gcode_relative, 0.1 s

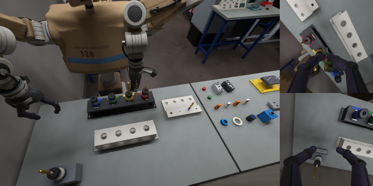R 418 -210 291, 0 0 -100, -21 98 0, 50, tips 0 -34 146, 0 33 147. L 338 159 275, 1 0 -100, 86 -52 1, 3, tips 0 10 146, 0 -9 146. Base. Camera 702 96 738, -58 13 -81, 19 98 2

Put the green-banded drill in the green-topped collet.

T1 G91 G1 X0.0 Y0.0 Z0.0 A0.0 B0.0 C0.0 S50.2
T2 G91 G1 X-7.7 Y-19.3 Z2.4 A0.0 B-0.1 C0.6 S0.0
